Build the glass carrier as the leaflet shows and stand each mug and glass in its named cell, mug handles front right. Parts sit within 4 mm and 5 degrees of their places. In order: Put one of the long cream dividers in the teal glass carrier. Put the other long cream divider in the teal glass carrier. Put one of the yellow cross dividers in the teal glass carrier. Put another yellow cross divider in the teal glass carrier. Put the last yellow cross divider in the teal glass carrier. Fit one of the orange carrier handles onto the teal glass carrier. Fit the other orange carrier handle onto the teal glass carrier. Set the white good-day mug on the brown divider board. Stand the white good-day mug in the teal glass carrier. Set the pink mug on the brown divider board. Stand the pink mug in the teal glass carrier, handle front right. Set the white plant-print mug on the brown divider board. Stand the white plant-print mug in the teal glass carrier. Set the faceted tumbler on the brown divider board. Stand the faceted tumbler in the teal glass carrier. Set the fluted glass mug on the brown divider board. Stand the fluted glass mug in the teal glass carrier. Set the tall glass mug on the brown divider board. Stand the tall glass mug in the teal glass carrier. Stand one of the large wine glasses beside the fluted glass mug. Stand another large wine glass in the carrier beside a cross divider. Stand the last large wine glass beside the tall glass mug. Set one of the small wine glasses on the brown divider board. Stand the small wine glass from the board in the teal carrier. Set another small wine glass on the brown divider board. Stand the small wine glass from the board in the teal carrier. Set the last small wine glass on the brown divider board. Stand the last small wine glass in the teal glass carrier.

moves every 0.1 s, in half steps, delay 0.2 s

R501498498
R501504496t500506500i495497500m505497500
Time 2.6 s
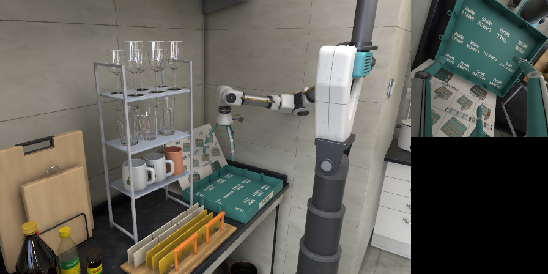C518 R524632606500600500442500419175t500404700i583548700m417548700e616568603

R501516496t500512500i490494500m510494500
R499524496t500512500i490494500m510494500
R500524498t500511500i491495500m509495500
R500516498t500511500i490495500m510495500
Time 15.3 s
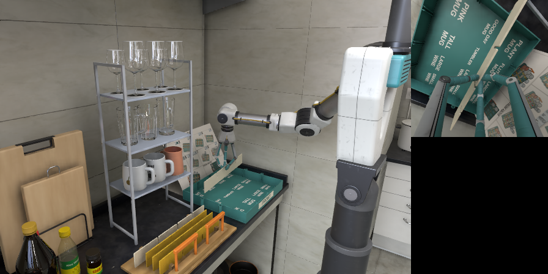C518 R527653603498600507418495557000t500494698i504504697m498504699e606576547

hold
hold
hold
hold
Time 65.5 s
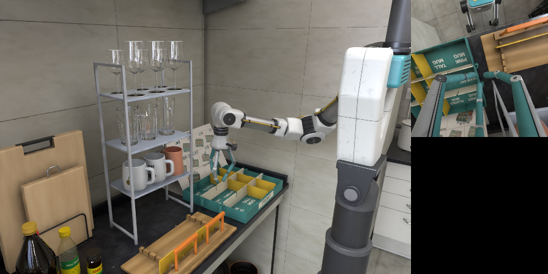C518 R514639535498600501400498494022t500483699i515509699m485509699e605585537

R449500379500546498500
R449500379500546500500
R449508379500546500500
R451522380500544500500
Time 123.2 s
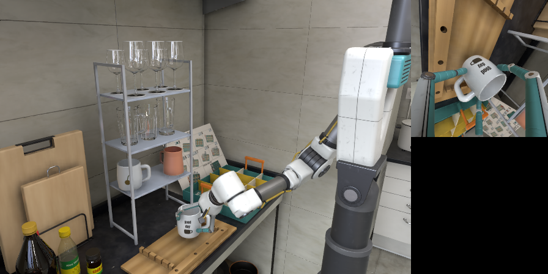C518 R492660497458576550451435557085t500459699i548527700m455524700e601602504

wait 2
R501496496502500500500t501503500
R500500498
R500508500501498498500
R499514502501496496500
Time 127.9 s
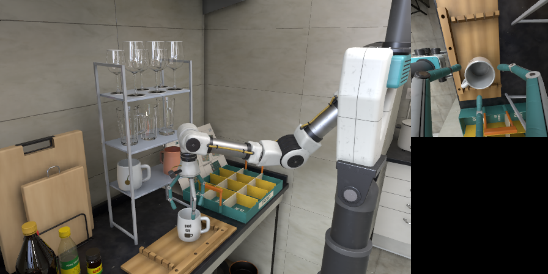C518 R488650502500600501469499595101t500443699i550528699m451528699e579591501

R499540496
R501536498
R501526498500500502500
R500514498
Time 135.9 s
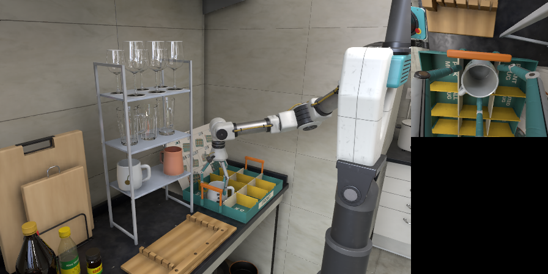C518 R517661566500600500450500587100t500443700i549528699m451528699e606571550

R501478498
R501456496500500502500t500502500i499499500m502499500
R504424493503500503500t500506500i492495500m508495500
R511404487507500504500t500501500i499499500m501499500
R520394473518502508500
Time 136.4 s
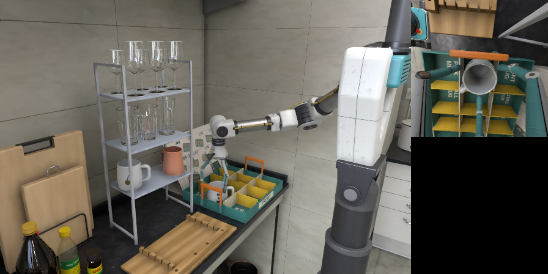C518 R517655565499600501450499587095t500446700i546527699m453527699e608570552

R529394456529504512500t500498500m497502500
R526404436536506514500e544494514
R515412423539508516500
R491420410538512514500
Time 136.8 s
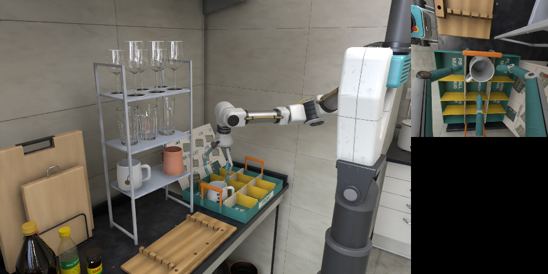C518 R521635559492598519453480586096t500445700i547527699m453527700e617568556

R472426400536514514500
R458428393536516514500
R454430392536516514500e402520451
R456436399534516513500e400508452
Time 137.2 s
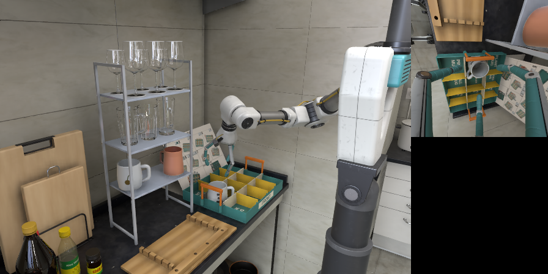C518 R517623545486591538462459583096t500445700i547527699m453527700e610571552

R460444409529514512500e395456482
R459450415527514510500e378390506
R455450414529514512500e351336506
R445460416532514513500e337322473
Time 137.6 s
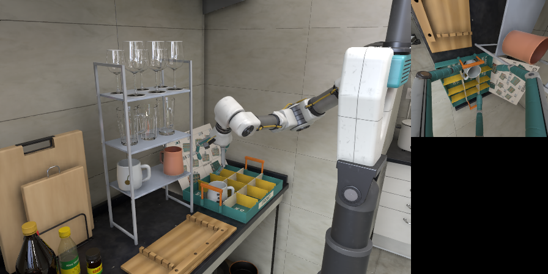C518 R509612530483581556473442576096t500445700i547527699m453527700e590565547

R427490435529514512500e352354438
R411522461525512511500e382404419
R409548491516508507500e420458424
R419556507512502505500e453496441
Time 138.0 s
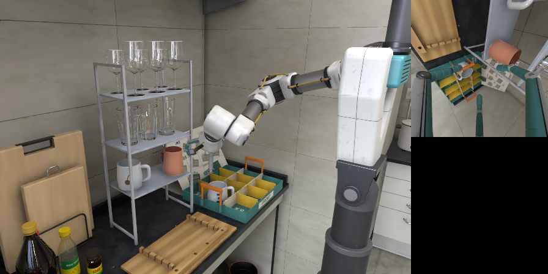C518 R497609519483567572484426565096t500445700i547527699m453527700e563539537

R443548511
R463532507503498503500
R482516502
hold
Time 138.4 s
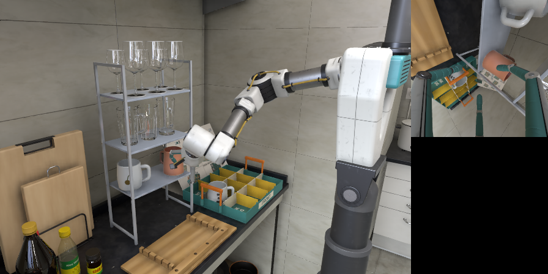C518 R485617521483563576486422561096t500445700i547527699m453527700e556540528

R500500498
hold
hold
hold
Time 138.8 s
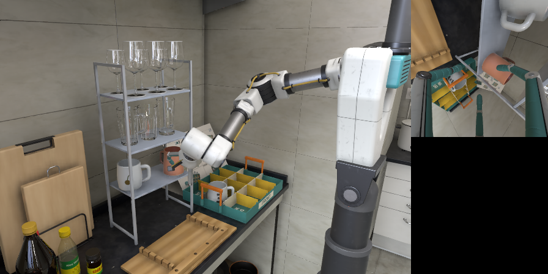C518 R484618521482563576487422561096t500445700i547527699m453527700e556540528

hold
hold
R501500496
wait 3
R487498489
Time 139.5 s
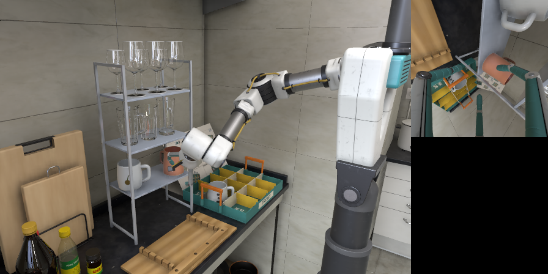C518 R484618521482563576487422561096t500445700i547527699m453527700e556541528

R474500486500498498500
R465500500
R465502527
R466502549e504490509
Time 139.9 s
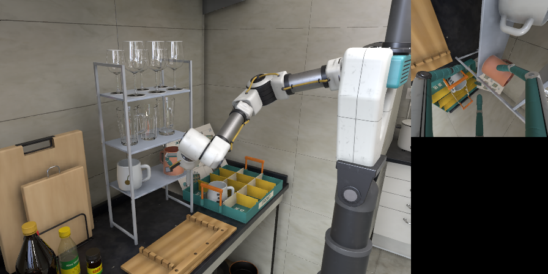C518 R480619520482563575485422561096t500445700i547527699m453527700e554541525

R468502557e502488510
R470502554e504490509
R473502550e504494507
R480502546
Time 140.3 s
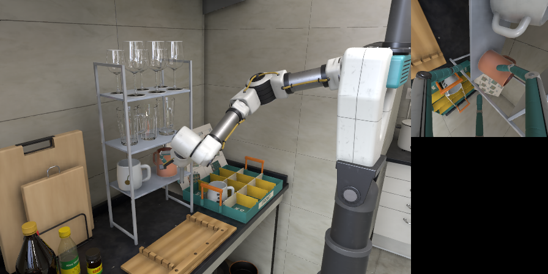C518 R474619529482563575485423562096t500445700i547527699m453527700e555539526

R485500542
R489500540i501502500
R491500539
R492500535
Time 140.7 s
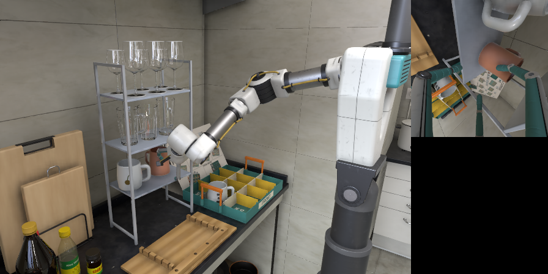C518 R471620537482563575485422561096t500445700i547526699m453527700e556539528

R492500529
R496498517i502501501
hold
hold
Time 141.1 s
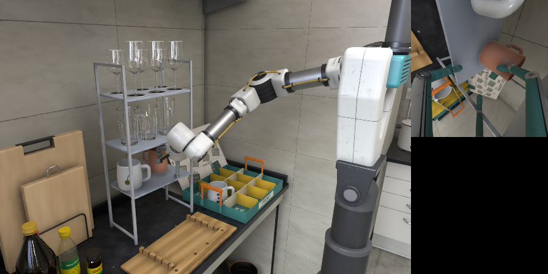C518 R470620543482563575485423561096t500445700i547528699m453527700e557539530

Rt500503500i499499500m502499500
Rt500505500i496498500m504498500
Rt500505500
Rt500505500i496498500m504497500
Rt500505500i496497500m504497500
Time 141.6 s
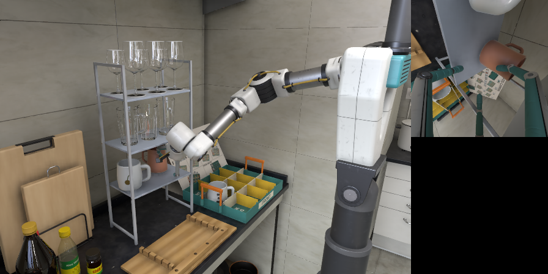C518 R470620544482563575485423561089t500450700i544526700m456526700e557539530

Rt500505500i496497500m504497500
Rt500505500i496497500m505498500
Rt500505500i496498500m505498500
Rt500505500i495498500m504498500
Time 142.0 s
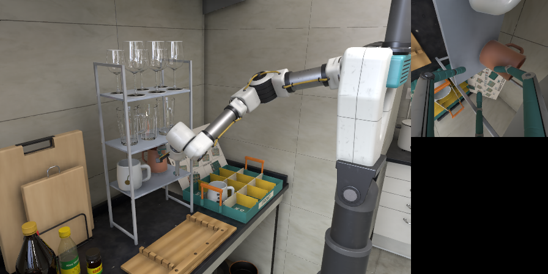C518 R470620543482563575485423561077t500456700i540523700m461522700e557539530

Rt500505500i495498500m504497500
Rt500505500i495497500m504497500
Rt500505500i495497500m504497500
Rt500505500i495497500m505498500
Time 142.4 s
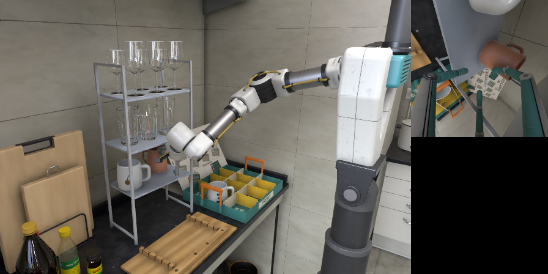C518 R470620543482563575485423562063t500463700i533520700m467519700e557539530

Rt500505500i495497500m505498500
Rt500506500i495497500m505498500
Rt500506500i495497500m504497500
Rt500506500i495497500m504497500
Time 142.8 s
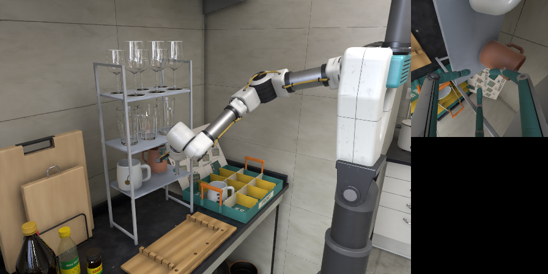C518 R470620543482563575485423562049t500471700i527516700m472516700e557539530

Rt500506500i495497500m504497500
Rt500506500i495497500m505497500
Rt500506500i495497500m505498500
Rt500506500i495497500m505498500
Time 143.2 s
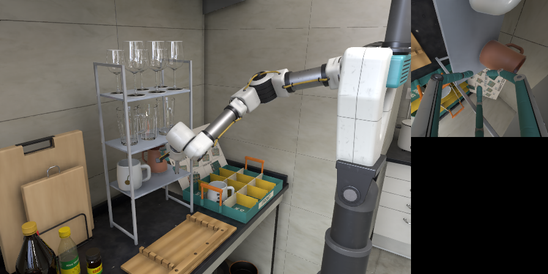C518 R470620543482563575485423562036t500478700i522513700m477513700e557539530

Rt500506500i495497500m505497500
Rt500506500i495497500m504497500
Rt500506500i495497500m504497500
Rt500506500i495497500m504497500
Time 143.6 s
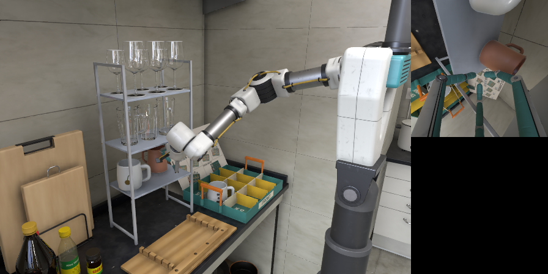C518 R470620543482563575485423562021t500486700i515509700m483510700e557539530

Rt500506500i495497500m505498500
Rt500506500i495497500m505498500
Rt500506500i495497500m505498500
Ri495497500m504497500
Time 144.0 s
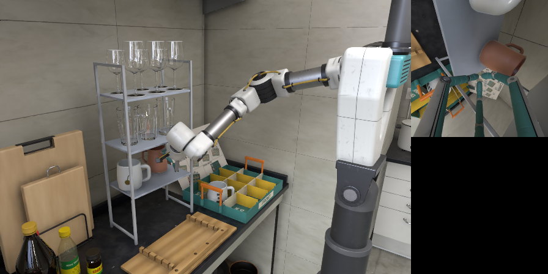C518 R470620543482563575485423562005t500495700i508505700m490506700e557539530

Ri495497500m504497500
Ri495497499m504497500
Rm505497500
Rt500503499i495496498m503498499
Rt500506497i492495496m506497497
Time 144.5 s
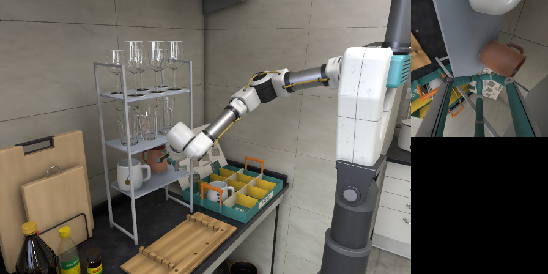C518 R470620543482563575485423562000t500496700i505504701m494504700e557539530

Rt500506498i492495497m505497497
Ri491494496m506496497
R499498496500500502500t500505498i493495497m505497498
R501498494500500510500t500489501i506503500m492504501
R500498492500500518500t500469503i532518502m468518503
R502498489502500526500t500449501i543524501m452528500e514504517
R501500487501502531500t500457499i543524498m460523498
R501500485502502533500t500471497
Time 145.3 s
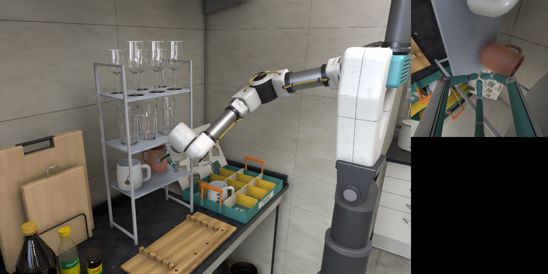C518 R469620543478562575491422562043t500473703i524514702m474515702e558540532

R501500485502502534500
R501500487502502534500e521534511
R499502486502502534500t500495499e529548510
R499502486502502534500e532562505
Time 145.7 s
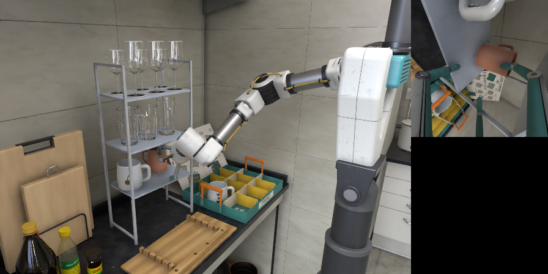C518 R469620541467556576507421561115t500438700i556532699m444532699e561543534

R499502488502502534500t500496499e533566502
R499502486502502534500t500496499e534566498
R499500488502500534500t500497500e534564496
R499500488504500534500e533564490
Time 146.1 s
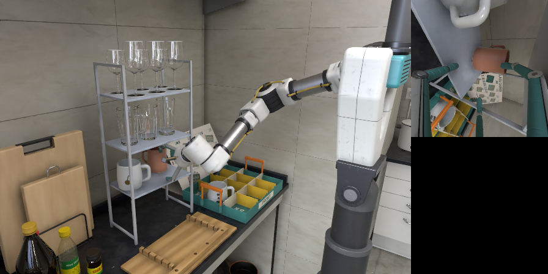C518 R468620539457548577524424561118t500434699i557532699m444532699e567554535

R499500486504502536500t500501500e531562484
R499500486504502536500t500502500e530562481
R499502486502502536500t500502500e530560479
R499502486502500534500e529558477
